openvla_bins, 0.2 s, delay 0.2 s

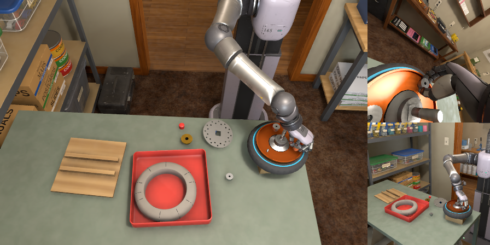R 380 78 1002, -1 58 81, 87 41 -28, 18, tips 12 24 104, 20 55 105, 5 54 105, -8 35 48. Base. Camera 984, 0 -58 -81

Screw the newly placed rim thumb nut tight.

128 128 128 128 163 177 7 128 128 128 128 128 128 128 128 128 128 128 128 128 128 128
